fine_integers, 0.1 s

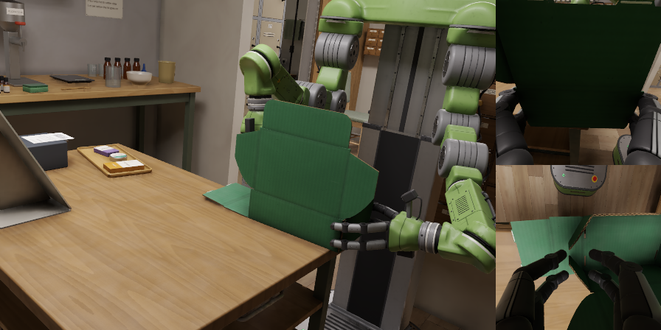R 552 -87 951, -2 14 -99, -7 99 14, 32, tips 19 -25 147, 18 24 147, -18 24 147, -18 -24 147. L 533 154 901, 8 -99 -15, -100 -8 0, 126, tips 17 82 140, 18 -83 139, -18 -82 141, -18 81 141. Base. Camera 1355 527 1277, -74 -61 -30, -65 75 9
55213,-8717,95143,1140,-31217,-2140,3249,1867,-2458,14684,1842,2391,14671,-1842,2383,14686,-1842,-2382,14671,53280,15368,90124,13866,-12747,11877,12610,1692,8176,13997,1842,-8313,13913,-1842,-8168,14061,-1842,8145,14070,0,0,0

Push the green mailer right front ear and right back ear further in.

55231,-8840,92479,1137,-31238,-2052,3462,1867,-2542,14683,1842,2528,14669,-1842,2523,14684,-1842,-2517,14669,53272,15385,90107,13863,-12765,11891,12610,1648,7393,14315,1942,-7020,14414,-1742,-4870,14961,-1742,4445,14970,-8,-2,-3
